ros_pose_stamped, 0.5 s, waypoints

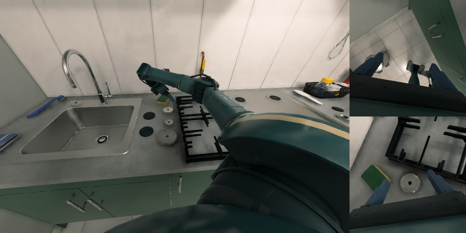R 577 -466 111, -8 -58 -81, -99 14 0, 90. L 344 331 174, 21 4 -98, 14 -99 -1, 110. Base. Head -44 38. Camera 92 -60 452, 57 -54 -62, -69 -72 0
right_pose: {position: {x: 0.5770, y: -0.4663, z: 0.1109}, orientation: {x: 0.625, y: -0.718, z: 0.201, w: 0.232}}
right_gripper: {position: 0.0900}
left_pose: {position: {x: 0.3443, y: 0.3308, z: 0.1736}, orientation: {x: -0.992, y: -0.071, z: -0.106, w: 0.014}}
left_gripper: {position: 0.1100}
base: {forward: 0.0000, left: 0.0000, turn_left: 0.000}
head: {pan: -0.762, tilt: 0.664}

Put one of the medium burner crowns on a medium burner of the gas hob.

right_pose: {position: {x: 0.5828, y: -0.4637, z: 0.0126}, orientation: {x: 0.625, y: -0.717, z: 0.202, w: 0.231}}
left_pose: {position: {x: 0.3445, y: 0.3307, z: 0.1737}, orientation: {x: -0.992, y: -0.071, z: -0.106, w: 0.014}}
